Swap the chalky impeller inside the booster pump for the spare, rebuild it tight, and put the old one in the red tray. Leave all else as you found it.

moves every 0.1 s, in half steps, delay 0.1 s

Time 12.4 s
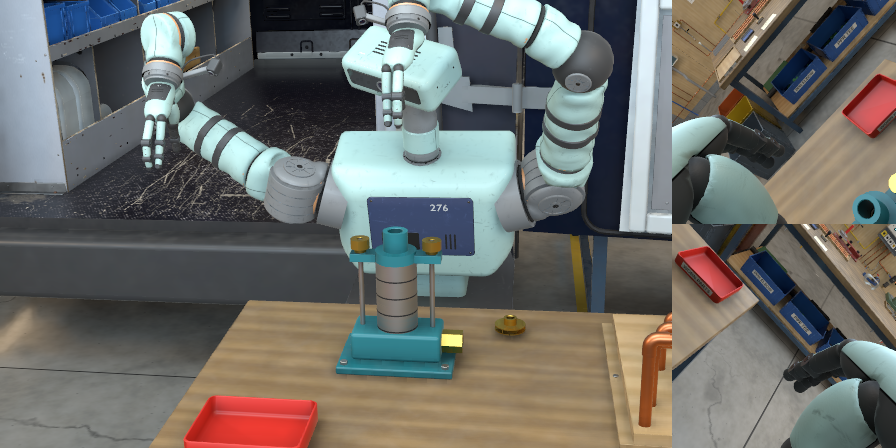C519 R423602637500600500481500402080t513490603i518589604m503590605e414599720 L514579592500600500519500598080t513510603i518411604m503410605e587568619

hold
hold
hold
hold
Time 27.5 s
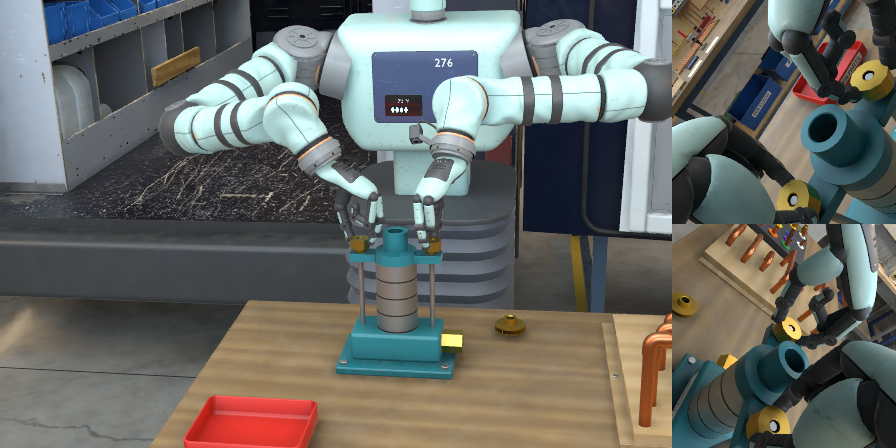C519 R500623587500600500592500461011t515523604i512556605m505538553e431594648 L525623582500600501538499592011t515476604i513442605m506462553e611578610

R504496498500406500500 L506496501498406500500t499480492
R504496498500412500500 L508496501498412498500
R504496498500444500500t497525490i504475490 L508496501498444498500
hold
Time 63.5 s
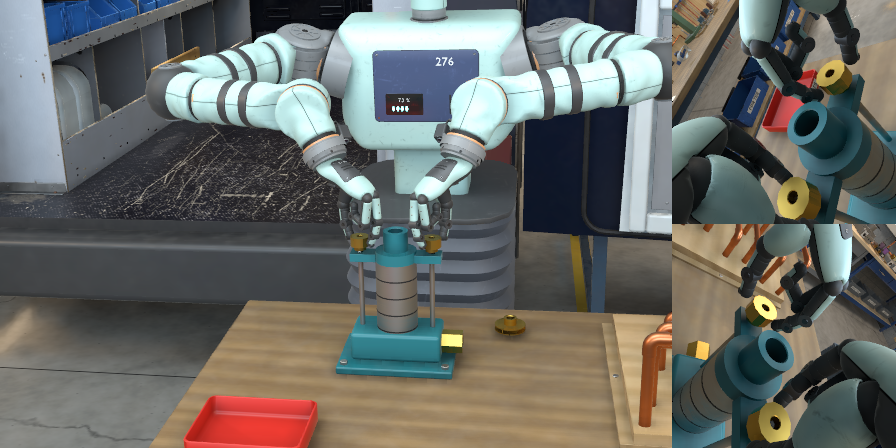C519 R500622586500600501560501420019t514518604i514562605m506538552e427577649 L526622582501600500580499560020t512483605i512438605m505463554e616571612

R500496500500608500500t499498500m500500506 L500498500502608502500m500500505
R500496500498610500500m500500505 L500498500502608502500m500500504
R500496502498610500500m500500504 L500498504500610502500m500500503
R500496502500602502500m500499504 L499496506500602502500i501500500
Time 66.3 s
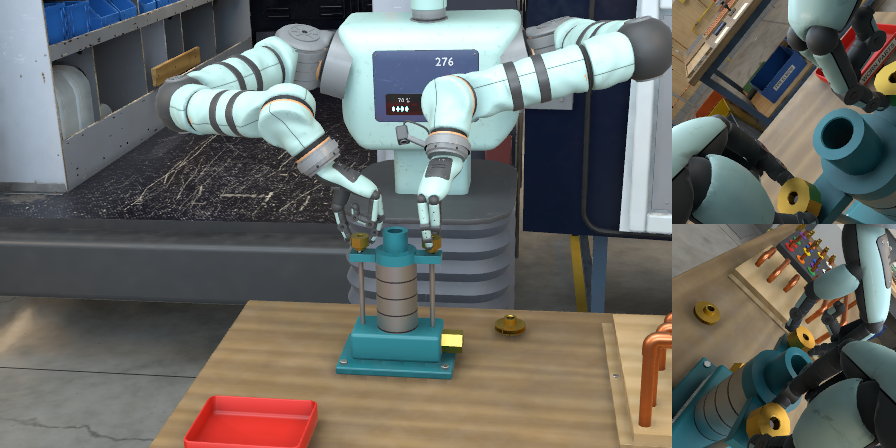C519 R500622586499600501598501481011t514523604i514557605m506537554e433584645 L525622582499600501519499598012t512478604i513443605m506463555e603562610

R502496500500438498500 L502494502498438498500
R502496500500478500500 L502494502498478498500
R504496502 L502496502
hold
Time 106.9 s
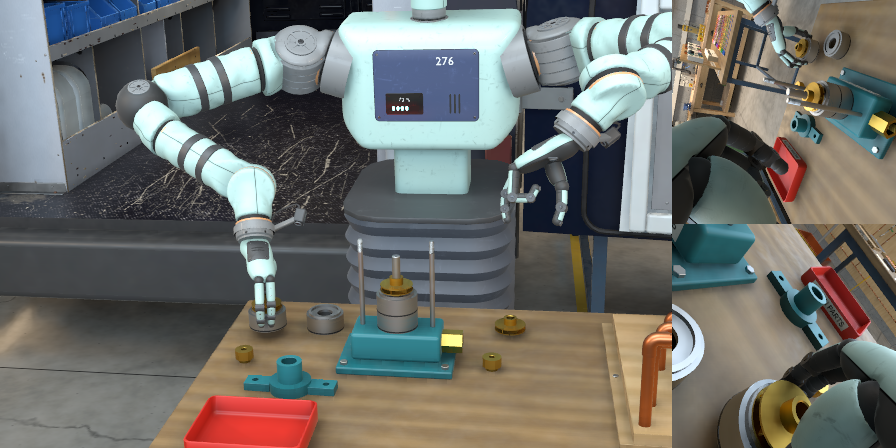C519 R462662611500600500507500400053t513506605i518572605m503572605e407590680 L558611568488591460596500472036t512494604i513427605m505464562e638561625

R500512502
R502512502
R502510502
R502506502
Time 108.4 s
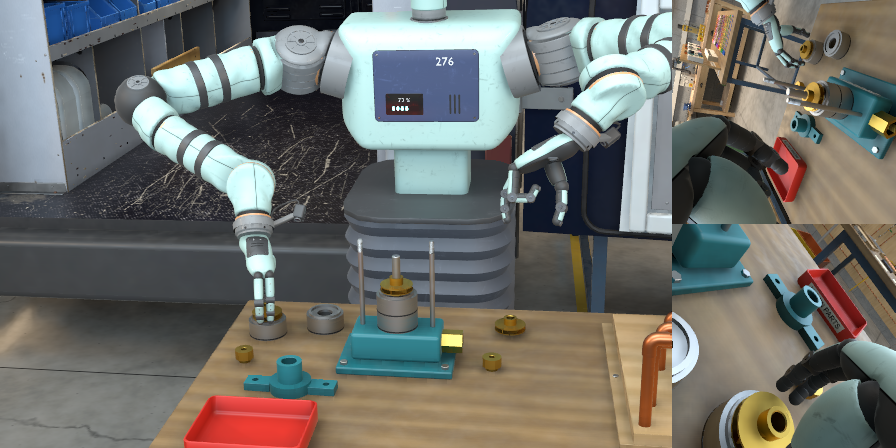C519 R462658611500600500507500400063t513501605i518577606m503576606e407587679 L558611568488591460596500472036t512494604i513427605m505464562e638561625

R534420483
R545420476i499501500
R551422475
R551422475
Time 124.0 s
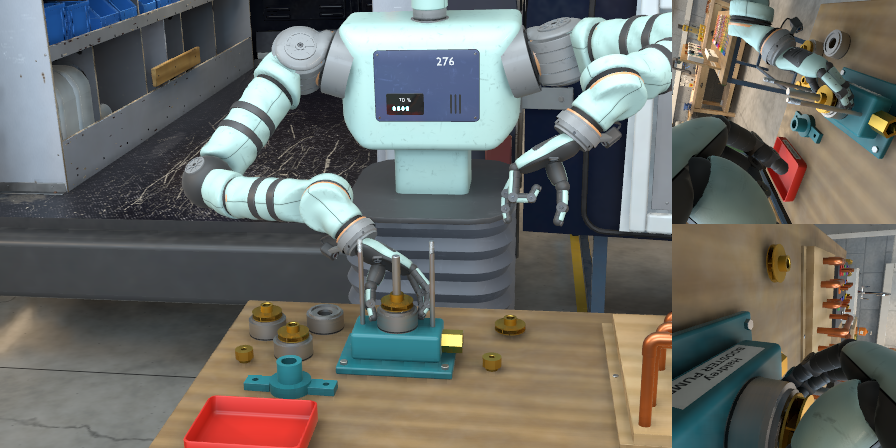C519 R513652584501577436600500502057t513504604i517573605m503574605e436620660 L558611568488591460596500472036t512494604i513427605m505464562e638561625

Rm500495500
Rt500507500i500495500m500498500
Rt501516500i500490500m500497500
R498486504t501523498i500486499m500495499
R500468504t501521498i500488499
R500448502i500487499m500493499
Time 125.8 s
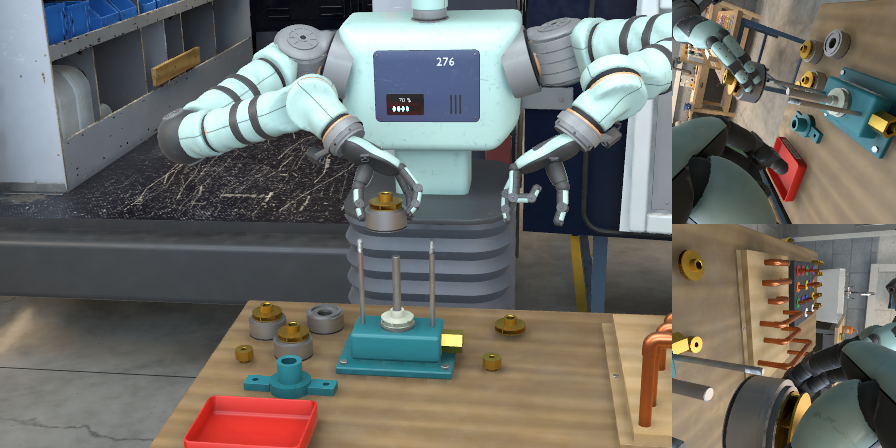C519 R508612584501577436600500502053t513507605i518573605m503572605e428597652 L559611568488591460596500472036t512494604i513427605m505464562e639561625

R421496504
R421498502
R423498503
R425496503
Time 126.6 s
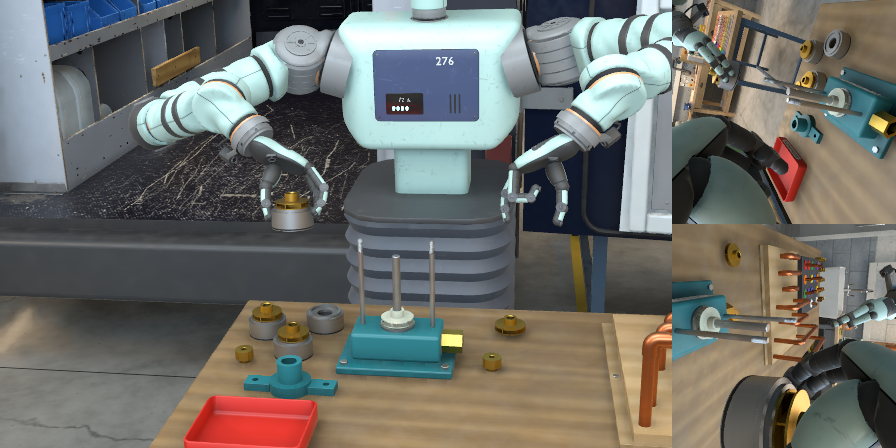C519 R473612585502577436600500502053t513507605i518573605m503572605e413595671 L558611568488591460596500472036t512494604i513427605m505464562e639561625

R486496503
hold
hold
hold
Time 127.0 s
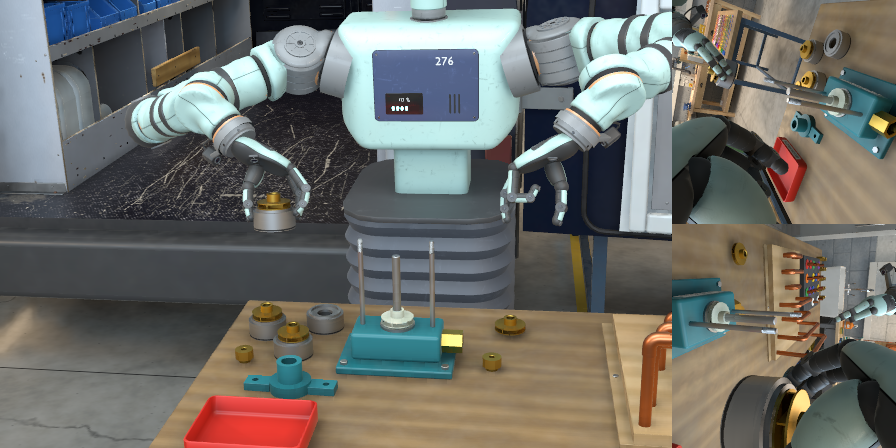C519 R469612585502577436600500502053t513507605i518573605m503572605e412595672 L558611568489591460596500472036t512494604i513427605m505464562e638561625

Rt500519498i498486499m501494499
R504496502
hold
R502494504
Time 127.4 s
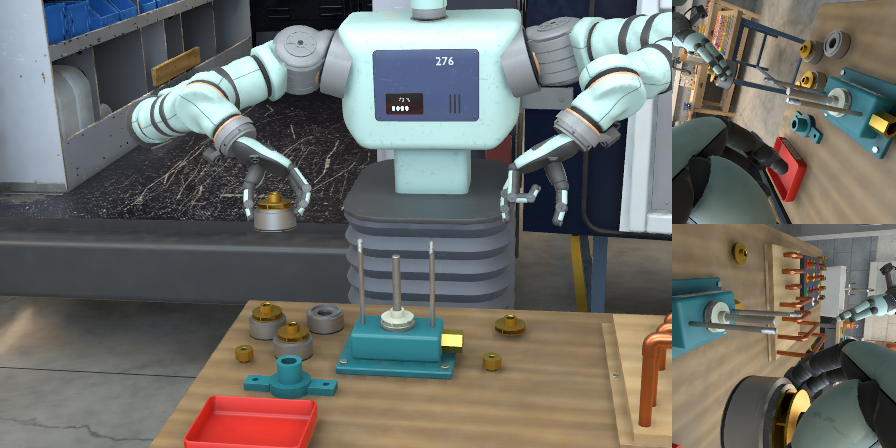C519 R470612585502577436600500502053t513507605i518573605m503572605e412595672 L558611568488591460596500472036t512494604i513427605m505464562e638561625

R502494504
hold
hold
Le502514496
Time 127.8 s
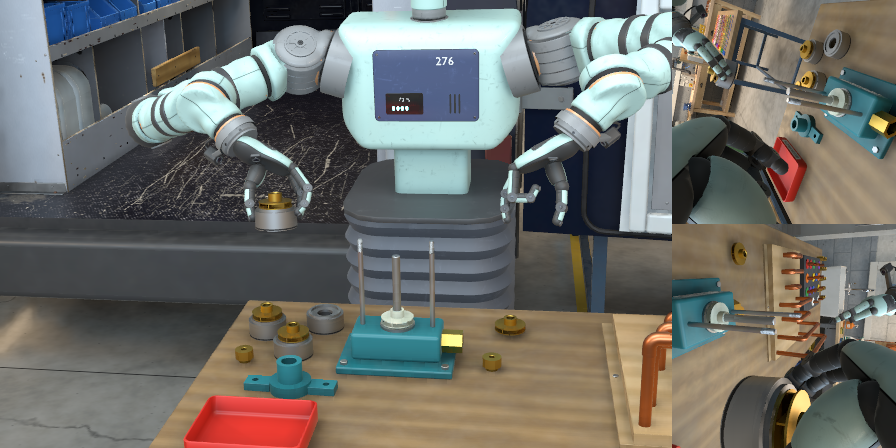C519 R470612585502577436600500502053t513507605i517573605m503572605e412595672 L558611568488591460596500472036t512494604i513427605m505464562e638561625

Le502540496
Le505560494
Le501570494
Le498574496
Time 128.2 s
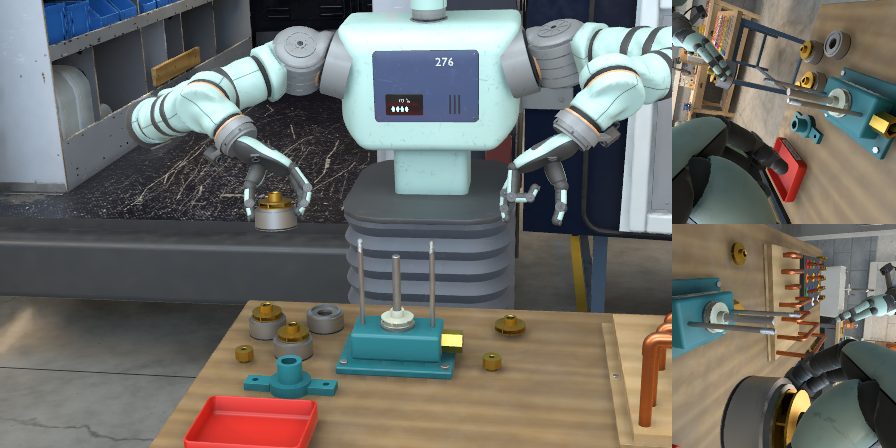C519 R470611585502577436600500502053t513507605i517573605m503572605e412595672 L558611568488591460596500472036t512494604i513427605m505464562e640572625

L500498504e492576495
Le484578494
Rt499520497i499487499m501494499 Le476582496
Le466586495
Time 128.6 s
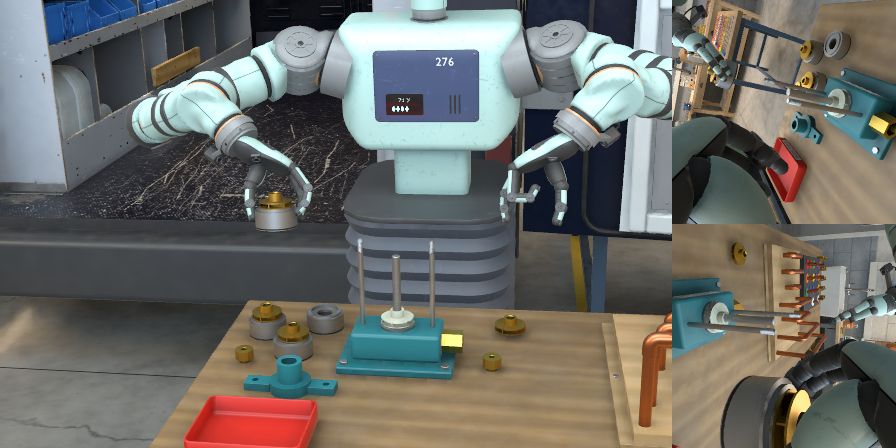C519 R470612585502577436600500502053t513507605i517573605m503572605e412595672 L558611568488591460596500472036t512494604i513427605m505464562e638585624

Le456584496
Le448580497
Le440574498
L500498502e452552499
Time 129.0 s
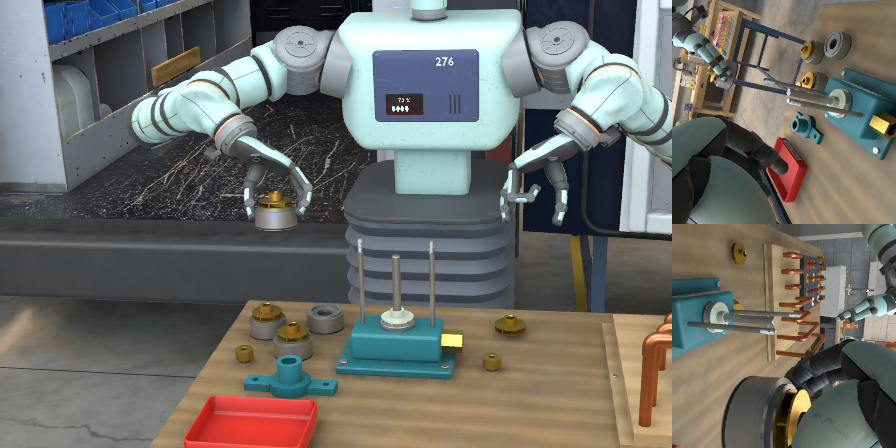C519 R470612585502577436600500502053t513507604i518573605m504572605e412595672 L558611568488591460596500472036t512494604i513427605m505464562e629603623

L500496502e476520498
hold
hold
L499498506498500500500
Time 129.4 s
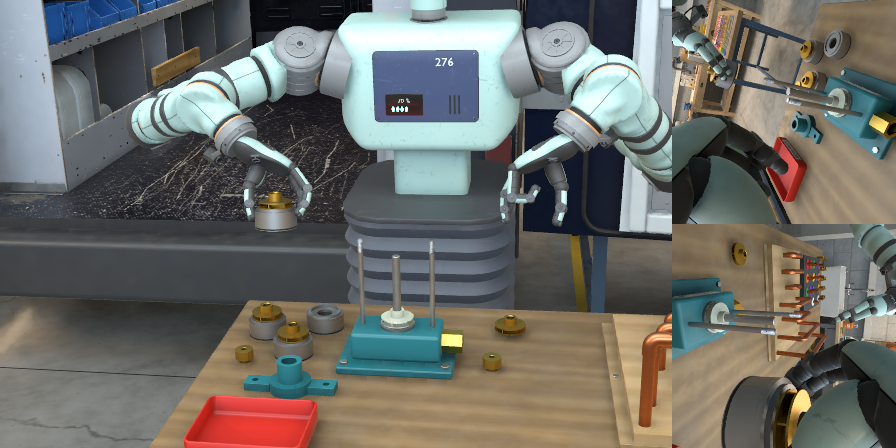C519 R470612585502577436600500502053t513507604i518573605m504572605e412595672 L558612568488591460596500473036t512494604i513427605m505464562e623610623

L492506519494500501500
L482516538492502503500
L470528557487504505500
L463538573485506505500
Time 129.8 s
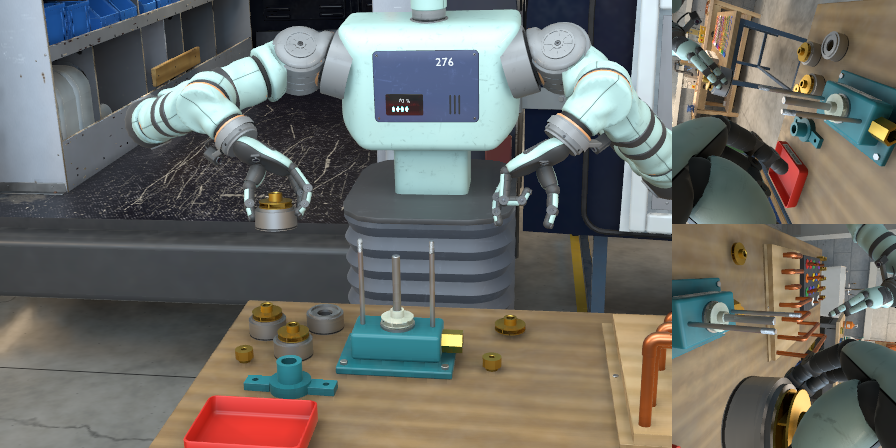C519 R470612585502577436600500502053t513507604i518573605m504572605e412595672 L555615573487589455596500472036t512494604i513427605m505464562e624614626

L460542578483506506500e489570549
L458542578483506506500e480574556
L454544576483506506500e474570560
L449548569483506506500e466568563
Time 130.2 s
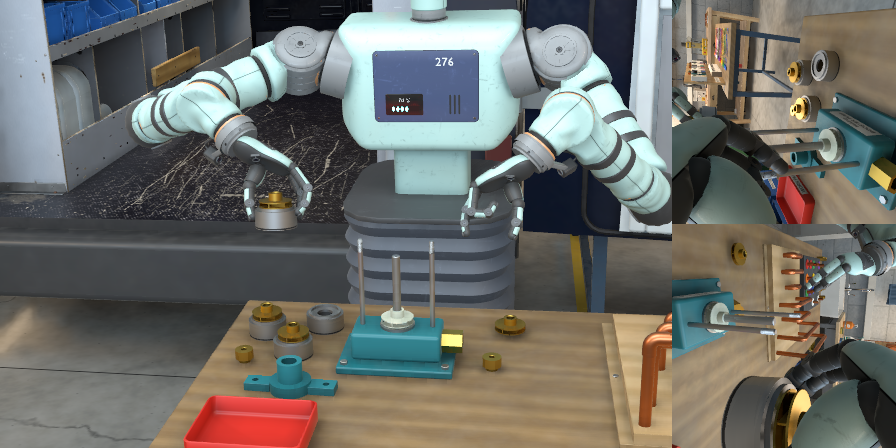C519 R470611585502577436600500502053t513507604i518573605m504572605e412595672 L545624590481581445595500468036t512494604i513427605m505464562e622628637

Rt501519498 L442552559483506506500e456564562
L435552546483506506500e448558563
L431556529483506506500
L430558513483506506500
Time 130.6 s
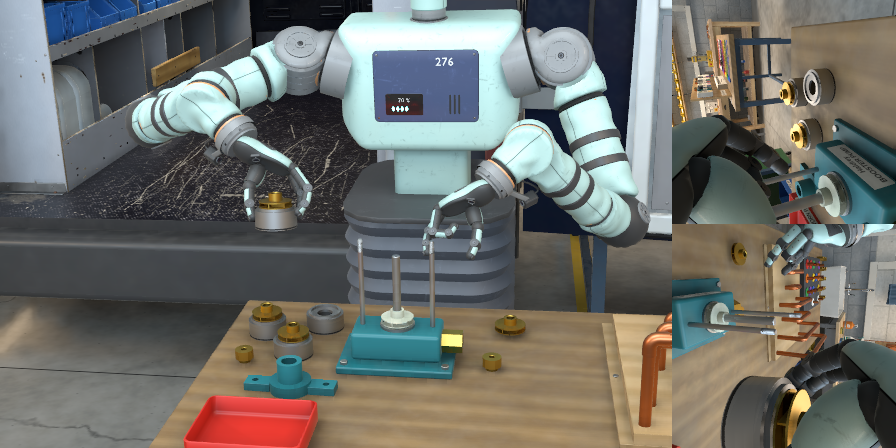C519 R470612585502577436600500502053t513507604i518573605m504572605e412595671 L529638601474571434593500463036t512494604i513427605m505464562e610645654

L439560490487504505500
L451558469492502503500
L467546463e470502497
L483530466e481498490
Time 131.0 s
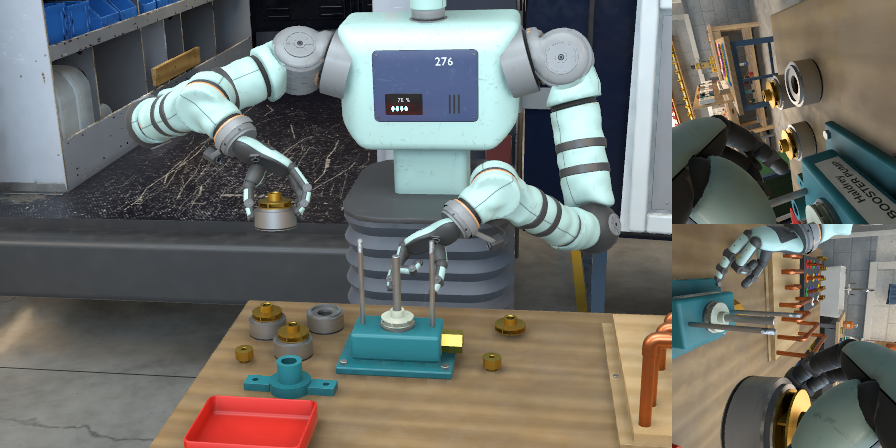C519 R470612585502577436600500502053t513507604i518573605m504572605e412595671 L518649597471566430592500461036t512494604i513427605m505464562e603648659

L496514480e491496491
hold
hold
hold
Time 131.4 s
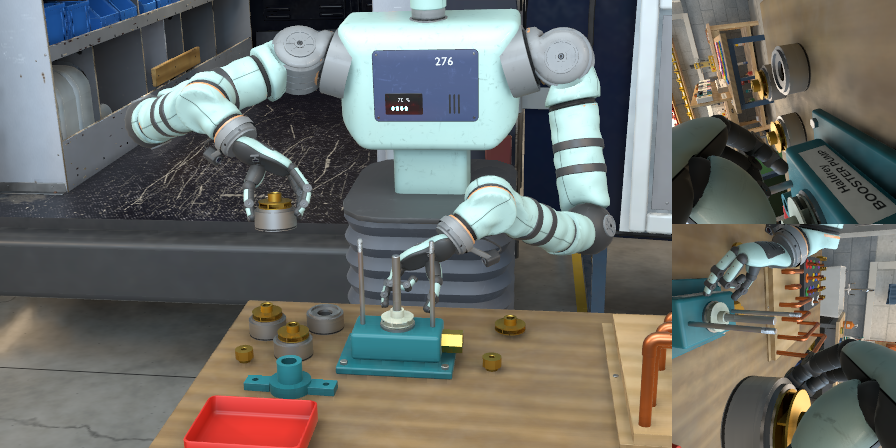C519 R470612585502577436600500502053t513507604i518573605m504572605e412595672 L517652593471566430592500461036t512494604i513427605m505464562e600648658

hold
hold
L504498500
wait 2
L504496502
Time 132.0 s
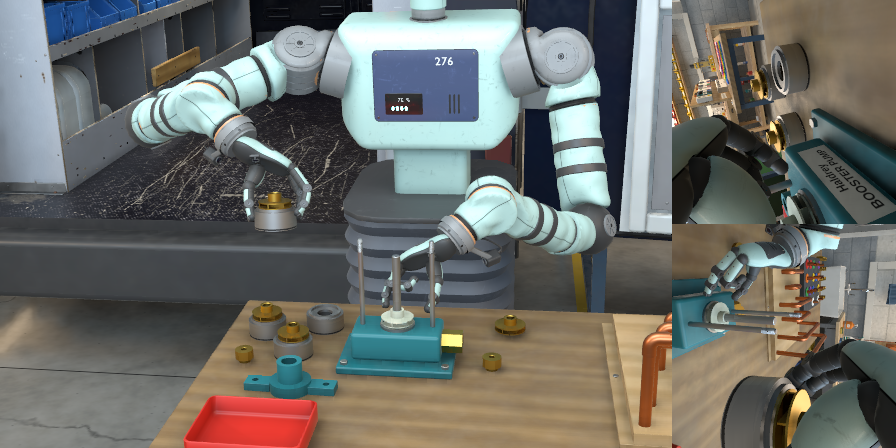C519 R470612585502577436600500502053t513507604i518573605m504572605e412595672 L517653593471566430592500461036t512494604i513427605m505464562e601648658

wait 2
L497500490t500499500i499501500
L492500479
L488500477i500501500
L488500477
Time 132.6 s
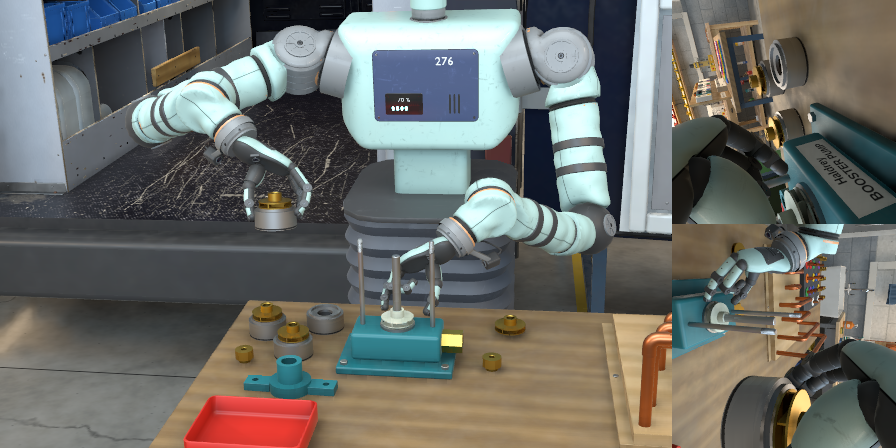C519 R470612585502577436600500502053t513507604i518573605m504572605e412595672 L516653590471566430592500461035t512494604i512428605m505464562e600647656

L490500477
L492500481
L497498492
hold
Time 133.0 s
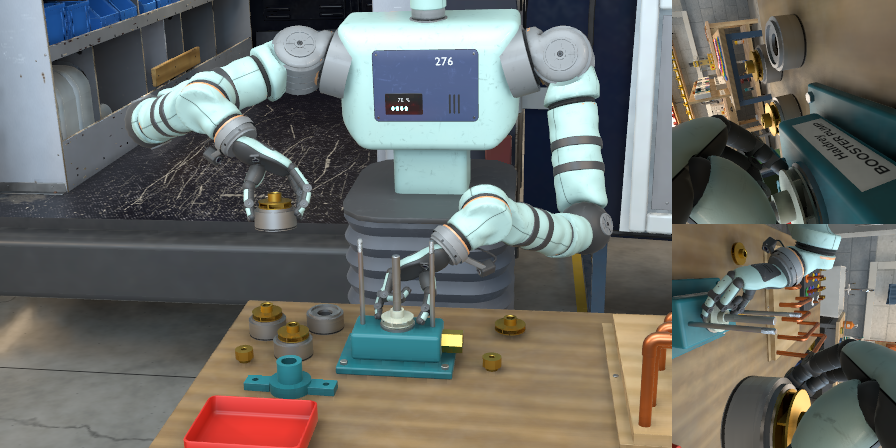C519 R470612585502577436600500502053t513507604i518573605m504572605e412595672 L513654585471566430592500461035t512494604i513428605m505464562e597646651

hold
hold
L502496500t500497500i500503500
Lt500491500i500509500
Lt500487500i500512500
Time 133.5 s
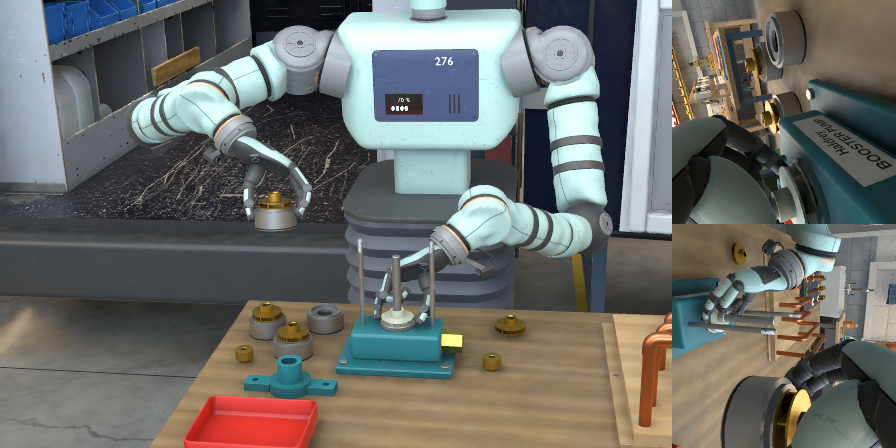C519 R470612585502577436600500502053t513507604i518573605m504572605e412595672 L513654585471566430592500461033t512492604i513430605m505464562e597645651

Lt500488500i500509500
Lt500501500i500501500
Lt502482497i502520496m500500499
Lt504463487i505538486m501500497
Lt506452476i507548474
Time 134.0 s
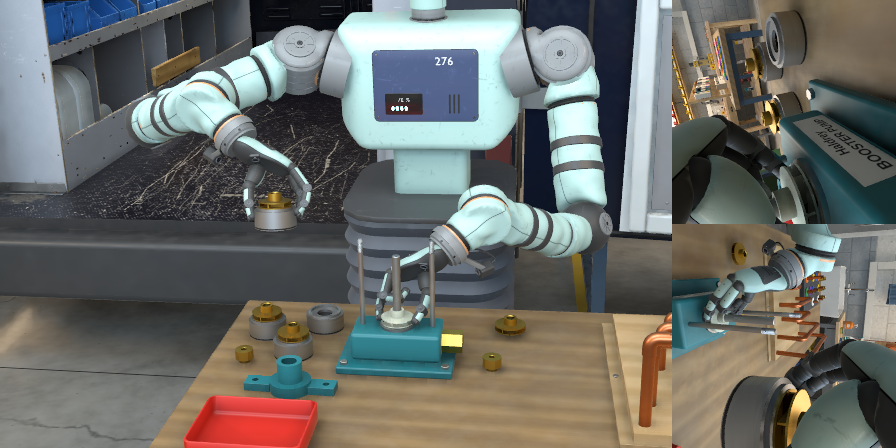C519 R470612585502577436600500502053t513507604i518573605m504572605e412595672 L513654585471566430592500461026t512487604i513433605m505464562e597645651

L504496502m500500497
L504486502t507452475i508548473m500500497
L502474504t506453475
L500464504i507550472m500500497
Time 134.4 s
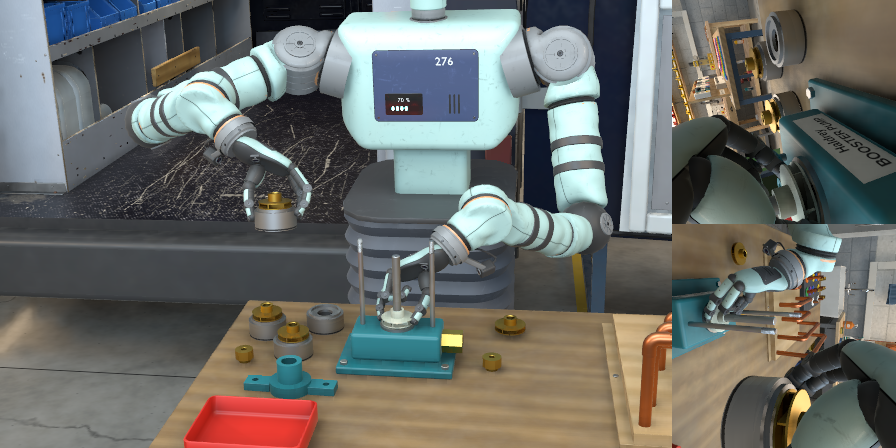C519 R470612585502577436600500502053t513507604i518573605m504572605e412595672 L513653584471566431592500461022t513483604i514433605m505464558e597645651

L499460506e493494487
L501454508e491494489
L501454506m500500498
L501458506
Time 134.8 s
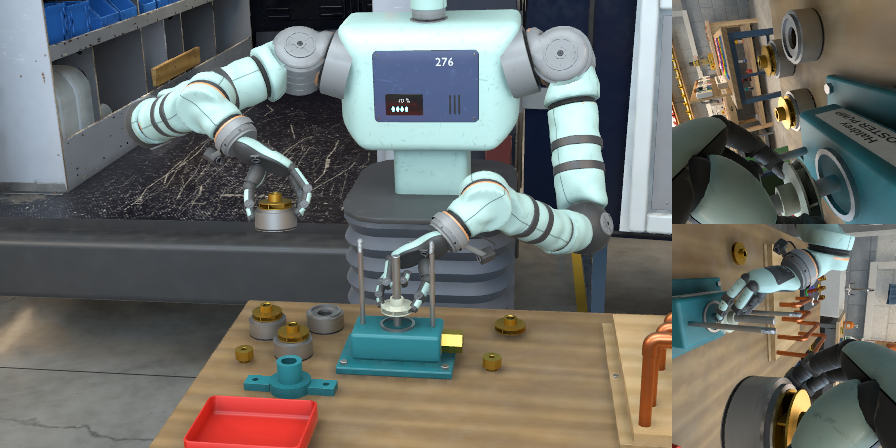C519 R470612585502577436600500502053t513507604i518573605m504572605e412595672 L513647584471566430592499462022t516483604i514433605m505464556e596644649

L501460506
L501462506m500499499
L501462506
L501462506
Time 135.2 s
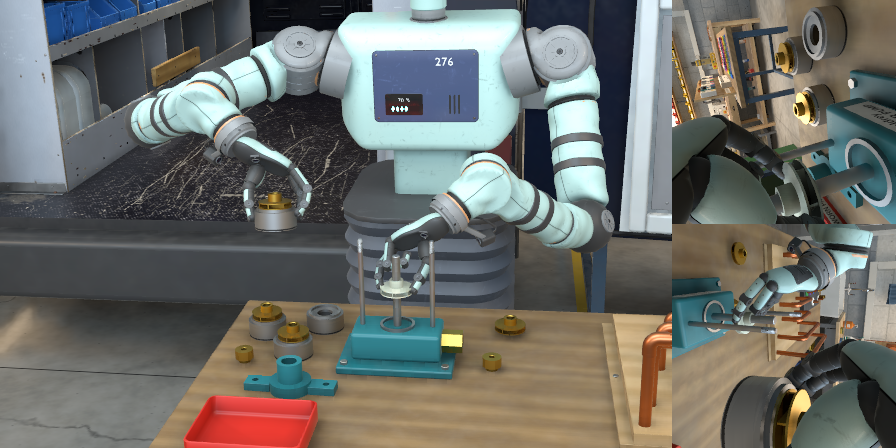C519 R470612585502577436600500502053t513507604i518573605m504572605e412595672 L513639584471566430592499462022t516483604i514433605m505463554e596642645

L501462506
L501462506
L501462506
L501466506
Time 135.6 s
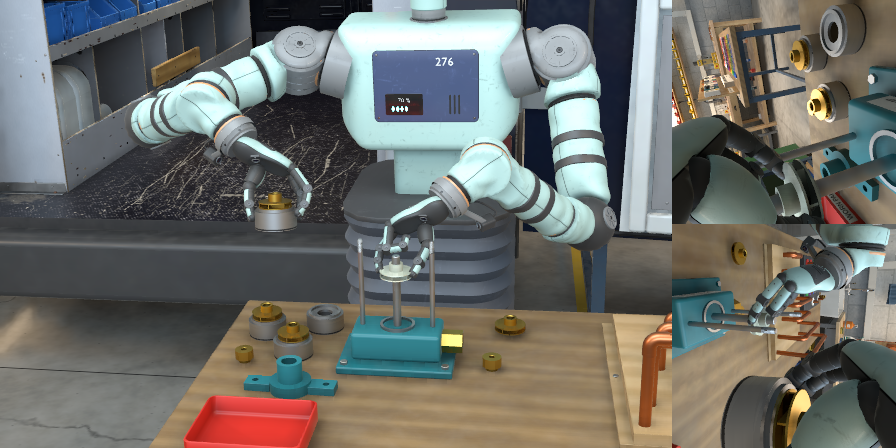C519 R470612585502577436600500502053t513507604i518573605m504572605e412595672 L513634584471566430592499461022t516483604i514433605m505463553e596640642

L501470506t502454476m500499499e491494491
L501478506e492498495
hold
hold
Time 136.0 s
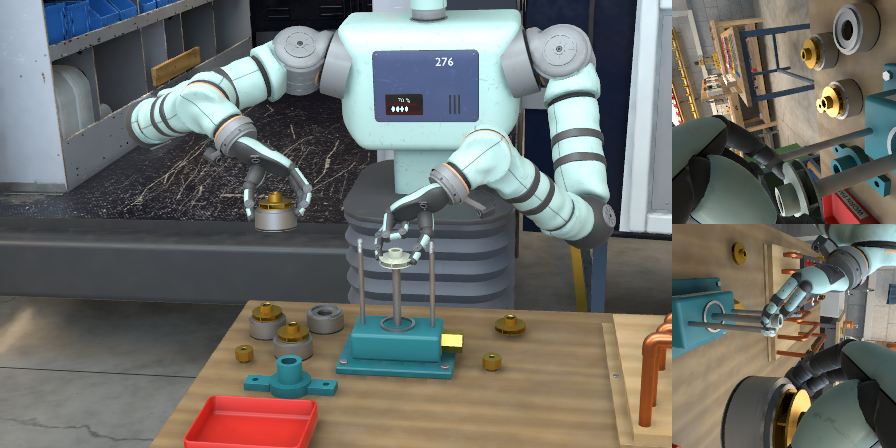C519 R470612585502577436600500502053t513507604i518573605m504572605e412595672 L513629584471566430592500462023t515483604i514433605m505462553e595639640

hold
L501482506
L501472506
L501468506
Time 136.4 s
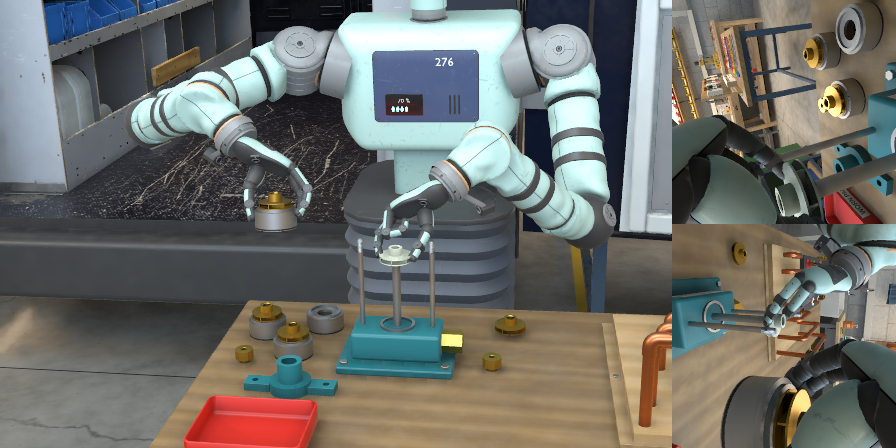C519 R470612585502577436600500502053t513507604i518573605m504572605e412595672 L513628584471566430592500462023t515483604i514433605m505462552e595638639

L501466506
L502460504
L501454506
L502448524
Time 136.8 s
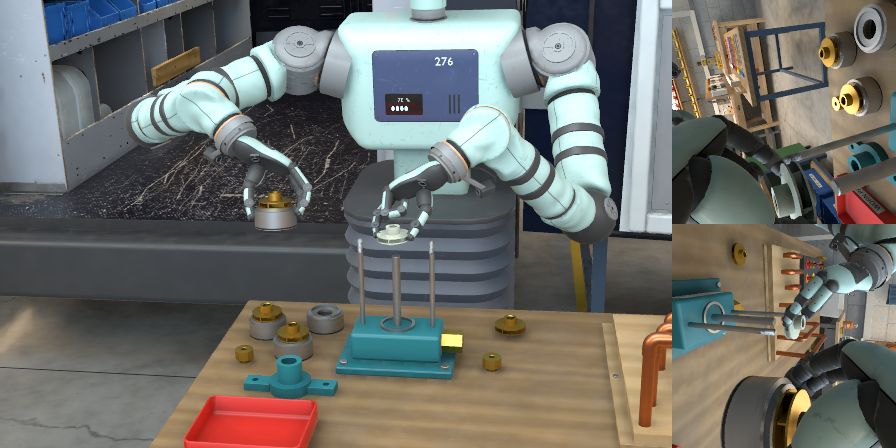C519 R470612585502577436600500502053t513507604i518573605m504572605e412595672 L513620585471566430592500461022t511482604i513432604m505462552e595635635

L501448546e493488487
L501466572e493504505
L499488592e496518518
L498506598e499528528
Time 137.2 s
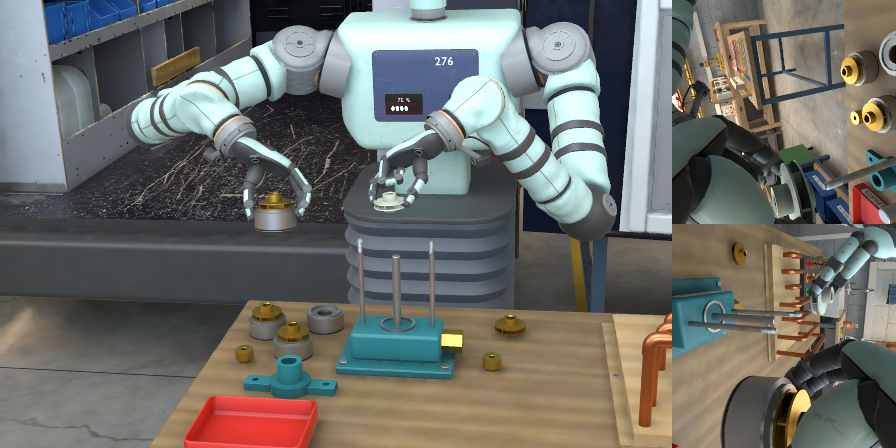C519 R470612585502577436600500502053t513507604i518573605m504572605e412595672 L513612600471565430592500462022t510482604i513432604m505462552e593634634

L499522590e500534538
L500550562e513546556
L501578532e527550571
L503592514e537544572
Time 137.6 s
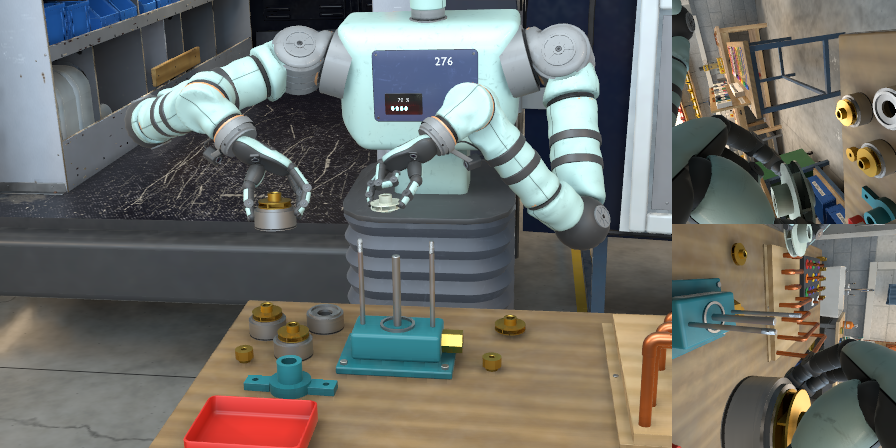C519 R470612585502577436600500502053t513507604i518573605m504572605e412595672 L512621613471565430592500462022t510482604i513432604m505462552e594640642

L503594506e540534566
L504594502e536526560
L504594502e533520553
L502592502e528514545
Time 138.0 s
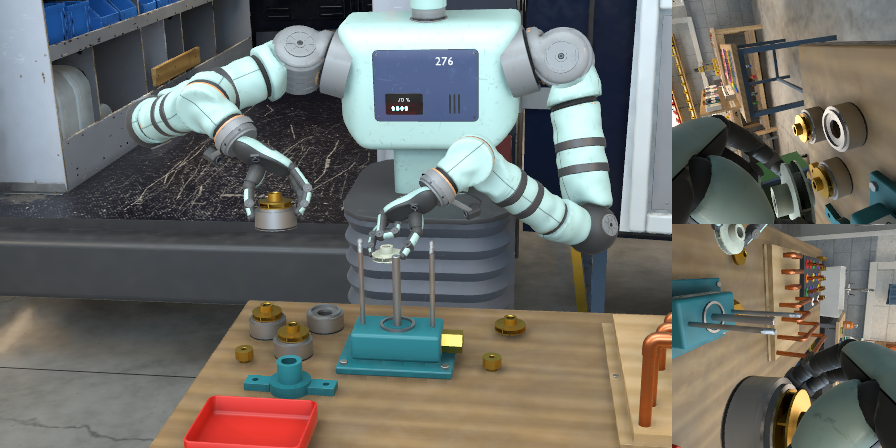C519 R470612585502577436600500502053t513507604i518573605m504572605e412595672 L512642614471566430592500462022t510482604i513432604m505462552e602648657

L502586502e523510536
L504566502e516506526
L504546502
L502522502
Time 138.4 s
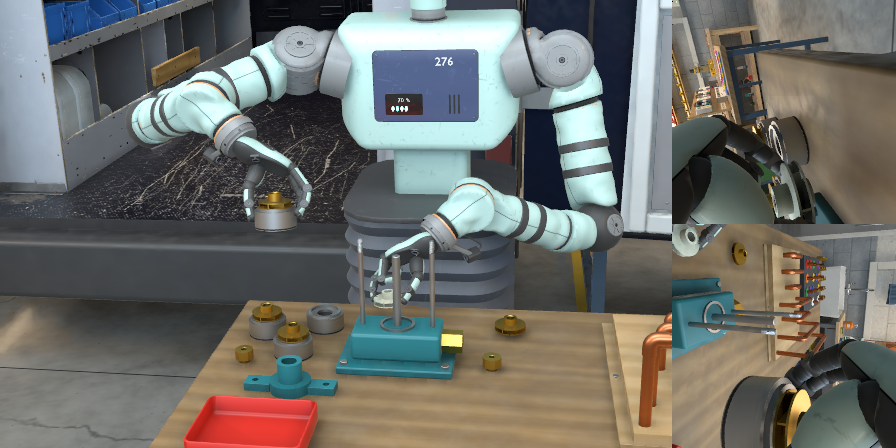C519 R470612585502577436600500502053t513507604i518573605m504572605e412595671 L512660614471566430592500462022t510482604i513432604m505462552e607650666

L502504504t509456476
hold
hold
L502508500
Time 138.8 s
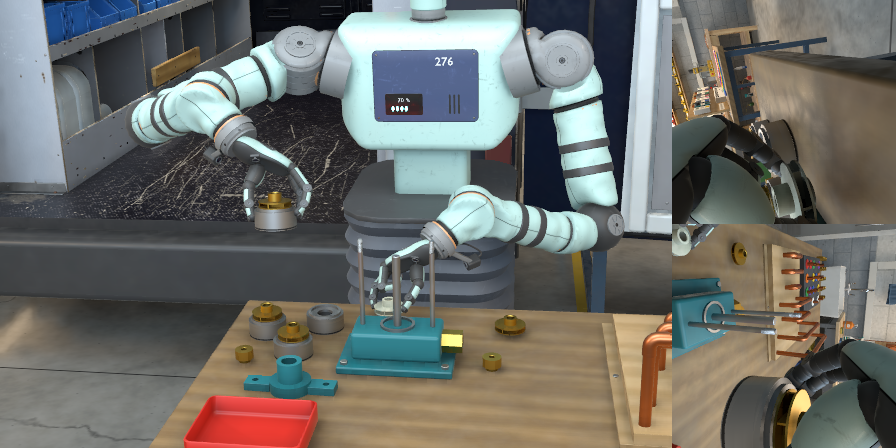C519 R470612585502577436600500502053t513507604i518573605m504572605e412595671 L512662614471566430592500461022t512482604i513432604m505462552e607651667

L502518500
L504520502
L504518502
L502510502
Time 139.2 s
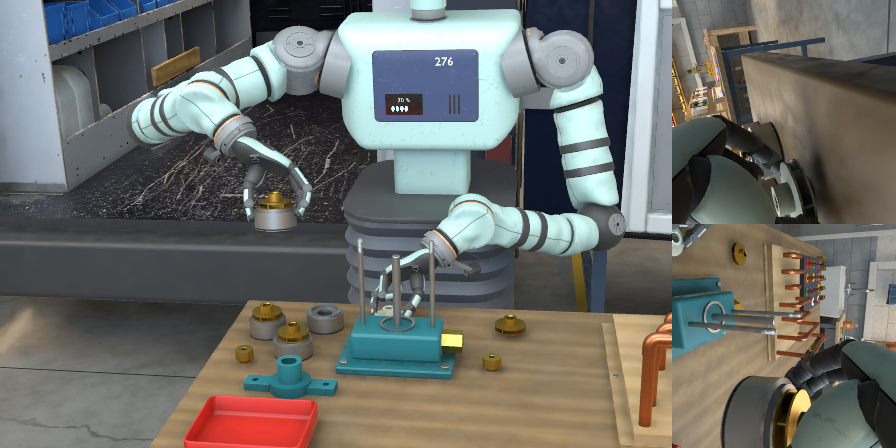C519 R470612585502577436600500502053t513507604i518573605m504572605e412595671 L512667614471566430592500461022t513481604i513431604m505462552e608651668

hold
hold
Rt502519498
L502492502
hold
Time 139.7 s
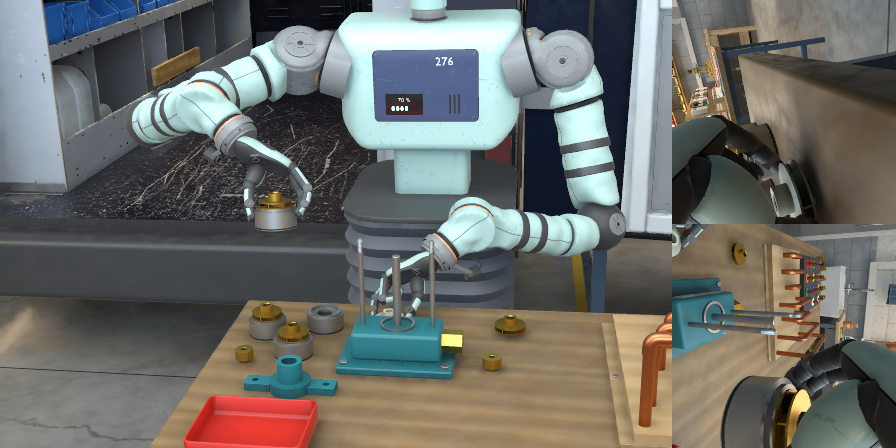C519 R470612585502577436600500502053t513507604i518573605m504572605e412595671 L512667614471566430592500461022t513481604i513431604m505462552e608651668

L502494502
hold
L502502500t505461482i507547480
L500504500t502482495i502522496
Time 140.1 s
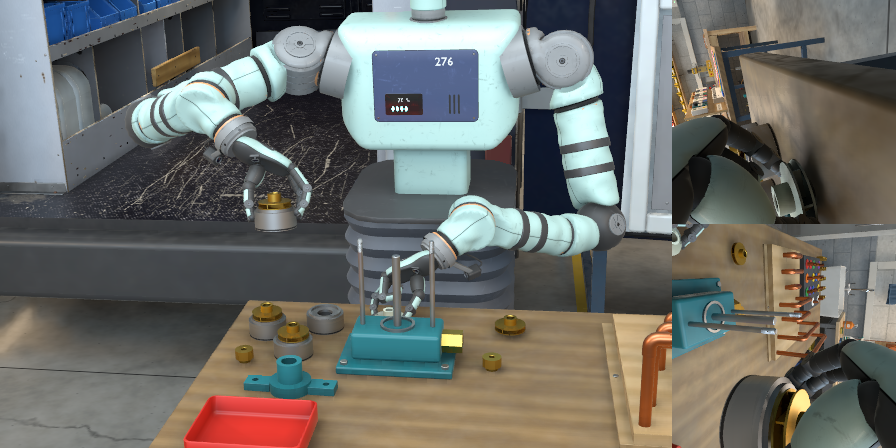C519 R470612585502577436600500502053t515507605i517573605m504572605e412595671 L512667615471566430592500461022t513481604i513431604m505462552e608651668

Rt499520498 L500504500t500501500i501500500
Li501498500
Lt501500500i501497500
Lt501501500i500498500
